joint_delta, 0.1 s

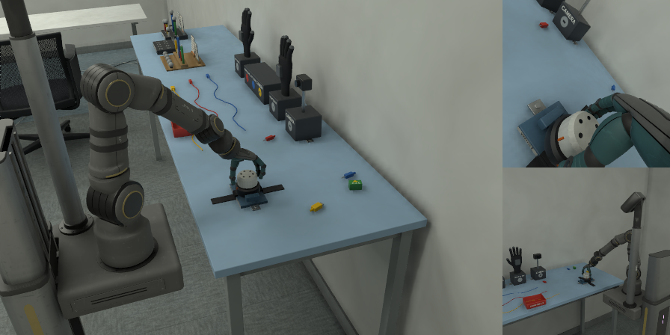R joints -42 0 -16 133 -42 15 55, 418 151 58, -1 0 -100, 99 15 -1, 70, tips 13 -2 104, 18 80 105, 4 81 105. Torso joints 513. Base. Camera 96 -962 795, 25 82 -52, 95 -31 -4

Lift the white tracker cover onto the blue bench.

R459537529458381669857500t500499500i500500500m500500500 B500500500
